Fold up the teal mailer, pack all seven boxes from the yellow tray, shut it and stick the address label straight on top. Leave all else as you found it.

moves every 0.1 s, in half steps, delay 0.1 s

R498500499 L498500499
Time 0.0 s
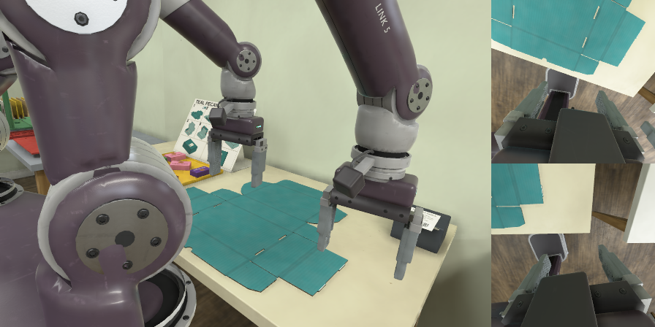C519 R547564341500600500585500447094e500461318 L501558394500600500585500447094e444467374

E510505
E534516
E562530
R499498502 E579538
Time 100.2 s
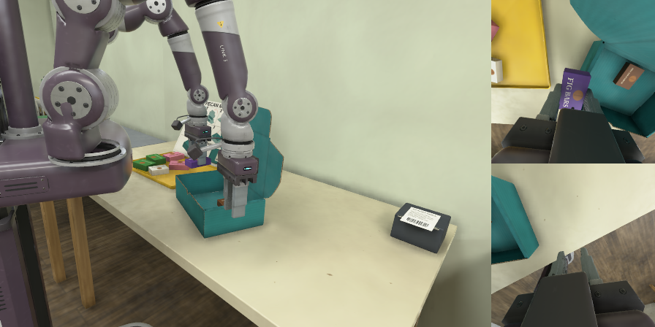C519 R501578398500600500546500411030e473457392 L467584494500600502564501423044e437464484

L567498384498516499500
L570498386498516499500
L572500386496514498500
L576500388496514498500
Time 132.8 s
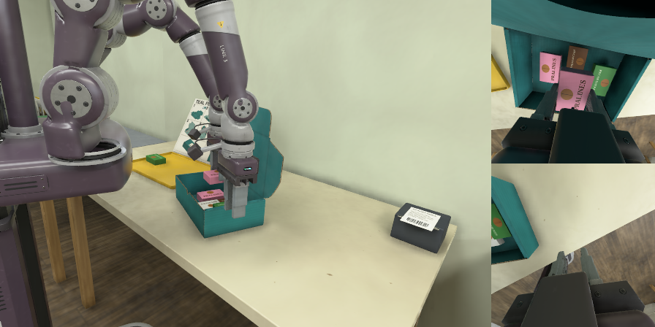C519 R501578398500600500546500411030e472457392 L487584465500600501547501412054e446470467

hold
L500500500
L498510499
L498554499
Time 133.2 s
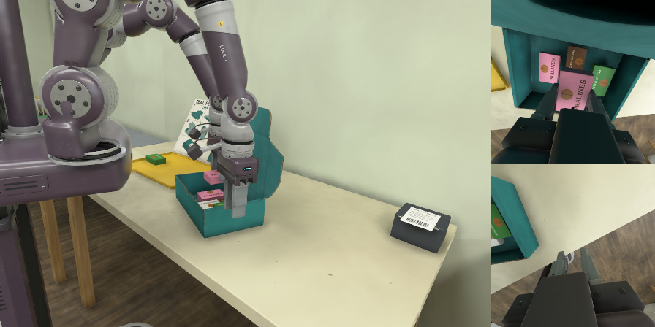C519 R501578398500600500546500411030e472457392 L487584465500600500547500412054e446470467

Re498500499 L498596499e548566498
L498588499
L498554499
L497526501
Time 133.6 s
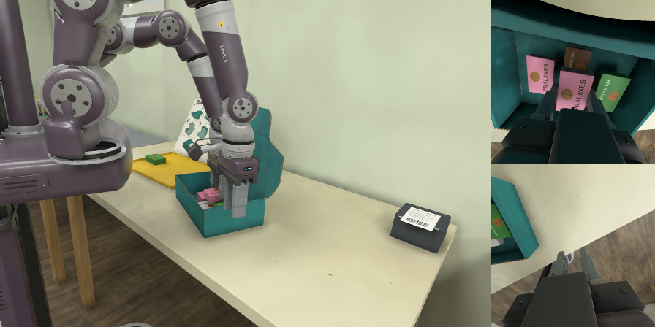C519 R501578398500600500546500411030e472457392 L487600465499600500547500412054e454481466

L497512501500502500515
L500504500500500500509
L500500500
hold
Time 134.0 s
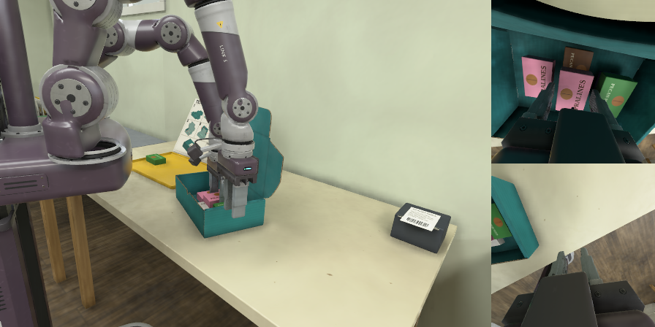C519 R501578398500600500546500411030e472457392 L487603465500600500547500412063e455484466

L497498501
L498496499
L498490499
L498476499
L496460503500502500500
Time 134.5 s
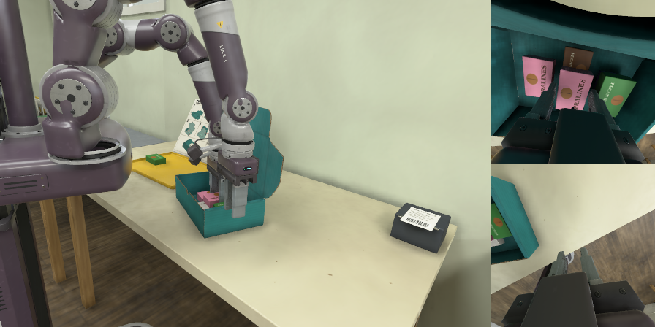C519 R501578398500600500546500411030e472457392 L487602465500600500547500412063e455483466

L488438514500506500500
L477428531500510500500
L452450563500520500500
L430482592499532502500
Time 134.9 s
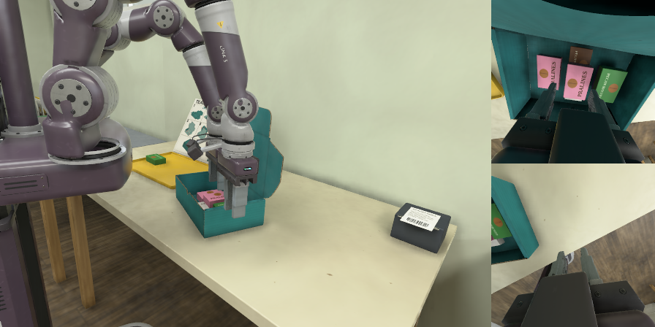C519 R501578398500600500546500411030e472457392 L485590468501600500544500410063e449473468

L420498607501536503500
L418502611502538501500
L419500609502538501500
L417500608501536503500
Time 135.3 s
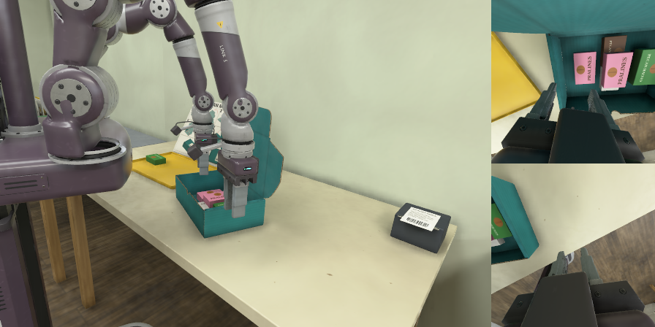C519 R501578398500600500546500411030e472457392 L469588489501600499520499402063e441467482

L416500610502536501500
L416502610502538501500
L418500611504538502500
L418500611504538502500
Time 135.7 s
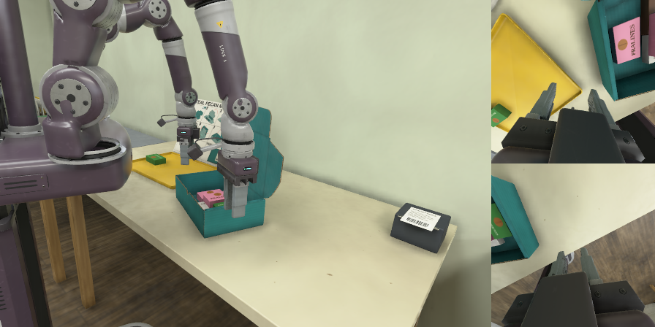C519 R501578398500600500546500411030e472457392 L452588512501600499492499400063e431465499

L418500611504536502500
L418500611504536502500
L416500610503538504500
L416500610503538504500
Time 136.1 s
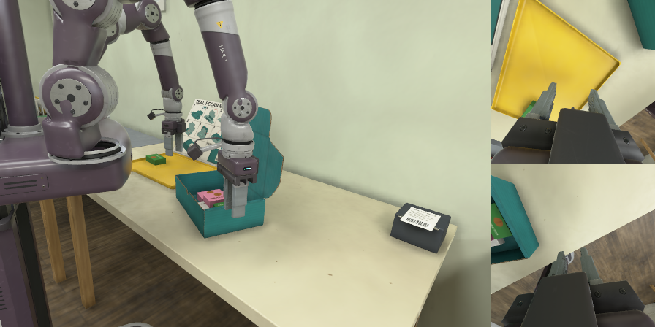C519 R501578398500600500546500411030e472457392 L436588536501600499466500406063e418467513

L416500610504536502500
L419500609502536501506
L417500608501538503500
L423500602504536502500
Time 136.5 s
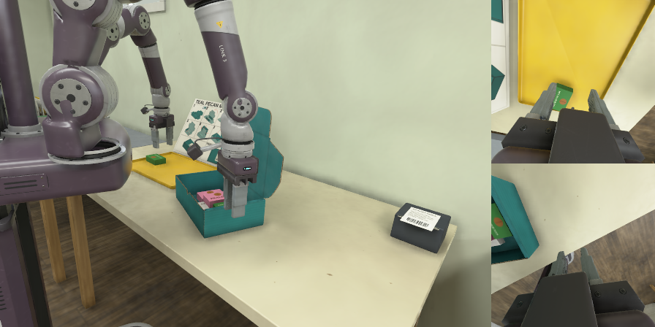C519 R501578398500600500546500411030e472457392 L419588559501600499441500419068e406471525

L451500565504522502500
L481498524
hold
hold
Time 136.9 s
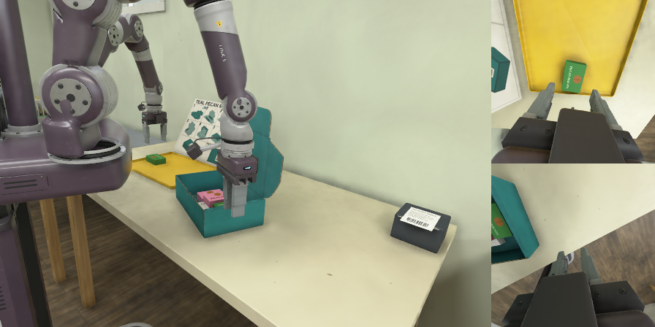C519 R501578399500600500546500411030e472457392 L408588573500600499428500430069e399475531

hold
hold
L498556504500502500500
L497608505
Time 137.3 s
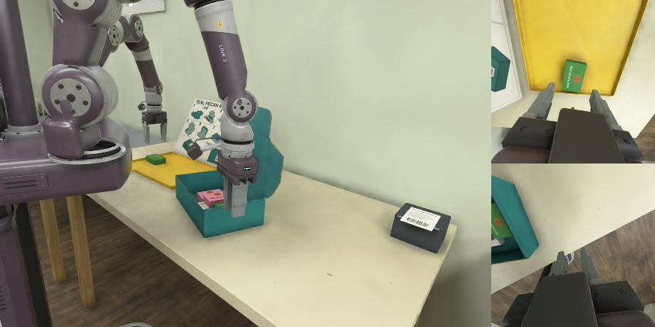C519 R501578399500600500546500411030e472457392 L408588573500600500429500430069e400475531

L496604503
L497566501
L498534499
L499518497
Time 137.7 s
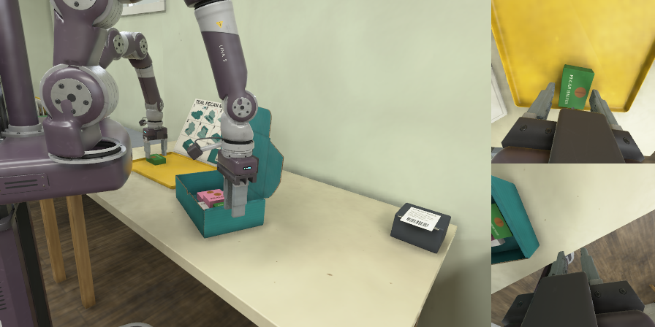C519 R501578399500600500546500411030e472457392 L408607574500600499428499431069e400490538

hold
L500502500500500500460
L500500500500500500460
L499500497500500500460
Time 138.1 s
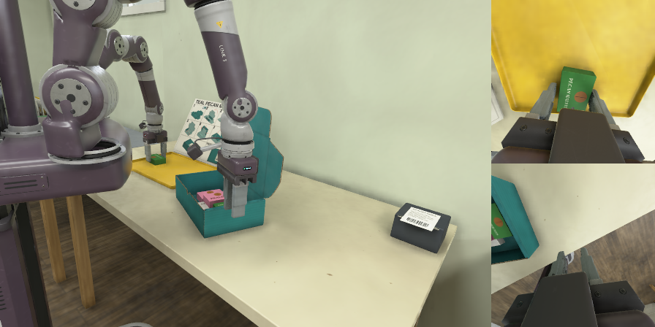C519 R501578399500600500546500411030e472457392 L408609574500600500428500431055e401492539

L499500497500500500490
L499500497500500500490
L500498500500500500490
L500496500
L500488500
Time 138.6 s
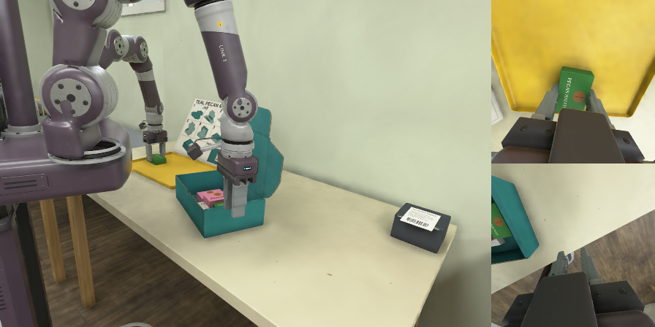C519 R501578399500600500546500411030e472457392 L408609574500600499428500431053e401492539

L499470497
L502432496
L506400488500496500500
L527402460500486500500
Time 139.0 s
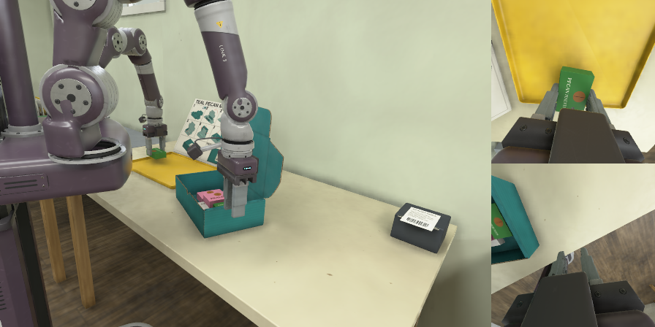C519 R501578399500600500546500411030e472457392 L408599574500600500428500430053e400486536

L552424430500474500500
L570452408498464499500
L579474395498458499500
L585490388498456499500
